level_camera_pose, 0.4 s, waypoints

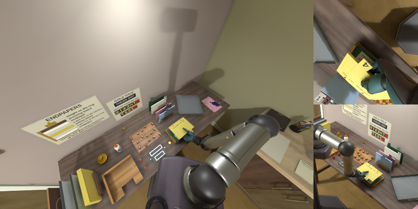R 242 874 395, -60 7 79, 11 99 -1, 2, tips 15 38 124, 21 55 125, 3 53 125, -13 52 122, -27 51 109. Base. Camera 974, 0 79 61, 100 0 0
R561718349440507579511599499002t500500500i500500500m500500500r500500500l500500500 B500500500

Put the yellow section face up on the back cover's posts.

R561719349440507579511599499000t498519492i499488495m501495497r500498499
